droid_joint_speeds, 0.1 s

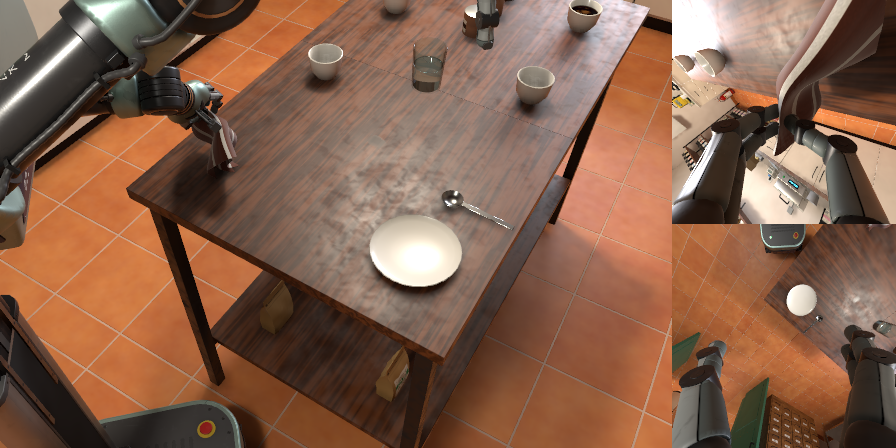R joints 110 -20 6 8 -115 -68, 622 -15 592, 0 0 -100, 0 100 0, 126, tips 0 -75 146, 12 74 147, -12 74 147. L joints -32 14 129 -31 -87 40, 302 425 147, 24 65 -72, -77 -33 -55, 2, tips 0 9 144, 12 -10 147, -12 -11 148. Torso joints 941. Camera 357 -608 951, 13 64 -76, 98 -21 -1

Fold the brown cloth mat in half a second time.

[0.03, 0.00, -0.05, 0.01, 0.02, -0.01, 0.00, 0.000, 0.000, 0.000, 0.000, 0.000, 0.000, 0.000, 0.000, 0.000, 0.13, -0.58, -0.17, -0.73, 0.25, -0.65, 1.00, 0.000, 0.000, 0.000, 0.000, 0.000, 0.000, 0.000, 0.000, 0.000, 0.000]
